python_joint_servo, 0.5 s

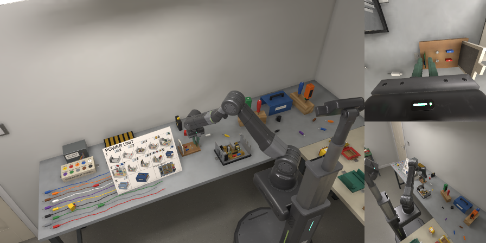R joints -42 55 69 0 56 42, 545 348 54, 0 0 -100, -1 100 0, 14. Torso joints 503. Base. Camera -724 793 1470, 71 -20 -67, -34 -94 -8
arm.servo_j([-0.732, 0.956, 1.209, 0.000, 0.981, 0.726])
arm.gripper.move(0.014)
torso.move(0.503)
base.move(0.000, 0.000, 0.000)

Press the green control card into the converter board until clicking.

arm.servo_j([-0.732, 0.966, 1.210, 0.000, 0.969, 0.726])
arm.gripper.move(0.000)
